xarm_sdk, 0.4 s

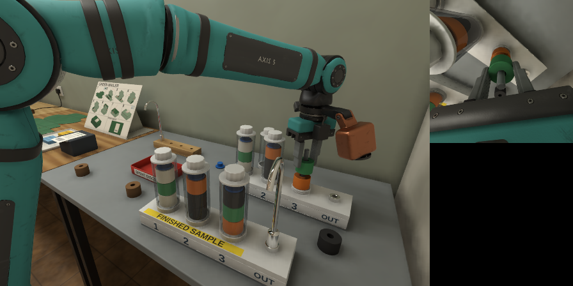R 652 -421 135, 0 1 -100, 69 -72 0, 40. Camera 83 -430 396, 83 41 -37, 44 -90 -1
arm.set_servo_cartesian([651.7, -420.5, 135.5, -179.8, -0.3, 43.6])
arm.set_gripper_position(308)

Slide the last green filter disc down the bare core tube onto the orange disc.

arm.set_servo_cartesian([651.6, -419.7, 120.9, -179.9, -0.2, 43.6])
arm.set_gripper_position(231)
